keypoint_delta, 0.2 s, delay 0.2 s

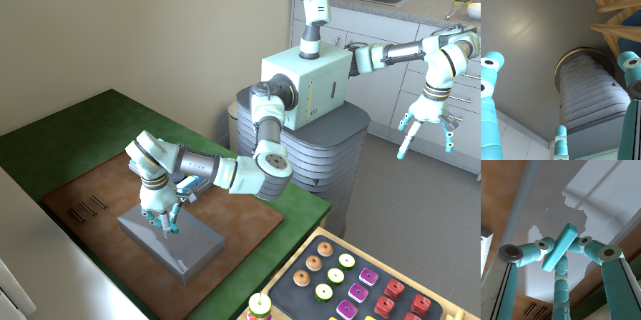R -207 698 596, 0 100 0, -66 0 -75, 19, tips 0 -17 148, 15 9 147, -15 9 147. L 487 601 799, 0 100 0, -77 0 -64, 142, tips 0 82 147, 71 -41 147, -71 -41 147. Base. Camera 1547, -1 63 77, 100 2 0

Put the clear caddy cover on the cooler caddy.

R499502499508500509493500492t500536473i463476464m537477465 L499500499501500501501500501 B500500500
